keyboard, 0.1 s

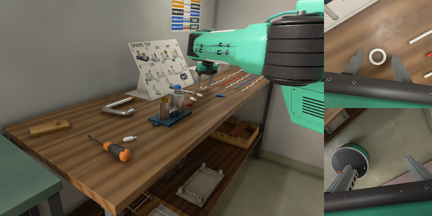R 744 25 1117, 0 100 0, 87 0 49, 110. L 244 319 1207, -5 97 24, 97 -1 25, 58. Base. Camera 351, 0 36 93, 100 -1 0

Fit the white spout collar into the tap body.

L> f2
